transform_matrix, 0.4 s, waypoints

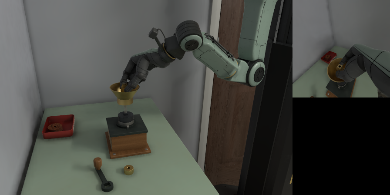R 547 -9 220, 60 10 -79, 16 -99 -1, 10, tips 19 36 148, 21 75 150, 8 54 75, -14 51 68. Camera 704 761 504, -26 -89 -38, -96 28 0
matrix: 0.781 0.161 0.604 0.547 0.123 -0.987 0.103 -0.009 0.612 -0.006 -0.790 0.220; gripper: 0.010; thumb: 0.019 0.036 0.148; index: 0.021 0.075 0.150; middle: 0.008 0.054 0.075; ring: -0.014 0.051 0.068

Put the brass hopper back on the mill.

matrix: 0.780 0.161 0.605 0.547 0.123 -0.987 0.104 -0.009 0.614 -0.007 -0.790 0.181; gripper: 0.000; thumb: 0.021 0.046 0.146; index: 0.023 0.064 0.147; ring: -0.014 0.051 0.067
